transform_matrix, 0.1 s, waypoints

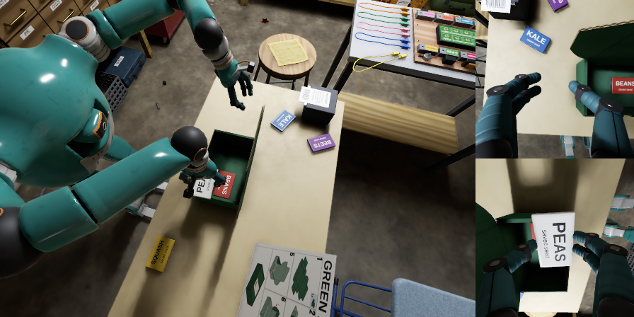R 538 -72 136, 0 1 -100, -100 -2 0, 53, tips 0 -35 145, 12 35 147, -12 35 146. L 590 224 171, 43 -2 -90, -4 -100 0, 43, tips 0 31 146, 12 -29 147, -12 -29 147. Base. Camera 680 -261 769, -9 41 -91, 97 23 0
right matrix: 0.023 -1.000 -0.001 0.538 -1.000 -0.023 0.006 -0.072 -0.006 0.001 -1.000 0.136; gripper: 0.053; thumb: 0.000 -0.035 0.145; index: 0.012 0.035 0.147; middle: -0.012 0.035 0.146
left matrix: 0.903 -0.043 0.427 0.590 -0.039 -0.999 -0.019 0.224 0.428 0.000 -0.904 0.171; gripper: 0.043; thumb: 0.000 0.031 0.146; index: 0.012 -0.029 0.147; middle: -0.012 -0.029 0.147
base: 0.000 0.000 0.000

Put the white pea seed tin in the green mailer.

right matrix: 0.056 -0.998 0.004 0.563 -0.998 -0.056 0.008 0.021 -0.008 -0.005 -1.000 0.129; gripper: 0.039; thumb: 0.000 -0.017 0.141; index: 0.012 0.021 0.144; middle: -0.012 0.021 0.144
left matrix: 0.905 -0.044 0.424 0.589 -0.039 -0.999 -0.019 0.224 0.424 0.001 -0.905 0.170; gripper: 0.042
